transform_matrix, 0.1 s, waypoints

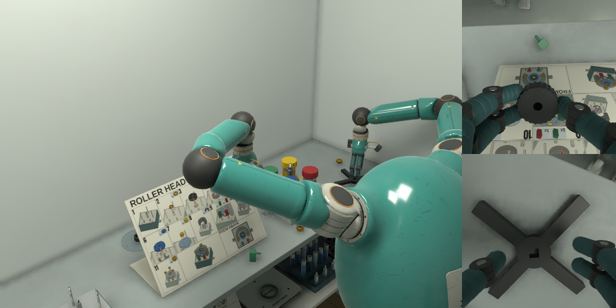R 486 -343 51, -3 0 -100, -54 84 2, 65, tips 0 -42 145, 12 41 147, -12 41 147. L 379 263 221, 0 0 -100, -7 100 0, 29, tips 0 24 145, 12 -23 146, -12 -22 146. Base. Camera -626 894 979, 76 -45 -46, -52 -85 -4
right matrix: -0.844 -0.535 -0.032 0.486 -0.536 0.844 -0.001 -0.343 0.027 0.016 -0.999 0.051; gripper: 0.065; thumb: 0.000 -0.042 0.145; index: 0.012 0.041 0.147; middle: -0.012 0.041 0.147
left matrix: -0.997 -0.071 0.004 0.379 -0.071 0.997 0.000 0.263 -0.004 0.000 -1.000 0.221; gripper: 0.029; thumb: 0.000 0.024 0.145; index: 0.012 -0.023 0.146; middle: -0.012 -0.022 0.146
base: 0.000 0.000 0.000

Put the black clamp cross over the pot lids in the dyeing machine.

right matrix: -0.847 -0.530 -0.034 0.493 -0.530 0.848 0.000 -0.340 0.029 0.018 -0.999 0.037; index: 0.012 0.042 0.147
left gripper: 0.014; thumb: 0.000 0.006 0.139; index: 0.012 -0.008 0.141; middle: -0.012 -0.010 0.142
